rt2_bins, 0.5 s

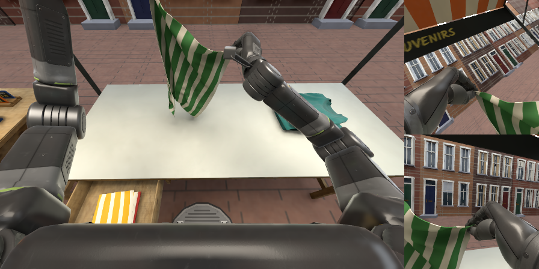R 581 -101 1229, 77 39 -51, 64 -40 65, 0, tips 12 43 124, 22 48 125, 1 51 126, -12 47 122, -28 49 109. L 632 162 1396, 67 -46 -59, -50 31 -81, 0, tips 14 -46 123, 23 -49 125, 4 -49 126, -13 -47 122, -27 -49 110. Base. Head 0 54. Camera 68 0 1445, 58 0 -81, 0 -100 0

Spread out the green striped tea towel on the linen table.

0 159 105 169 73 126 139 255 128 128 128 128 128 128 128 128 128 128 128 128 128 128 128 139 138 112 133 133 170 255 128 128 128 128 128 128 128 128 128 128 128 128 128 128 128 128 128 128 128 128
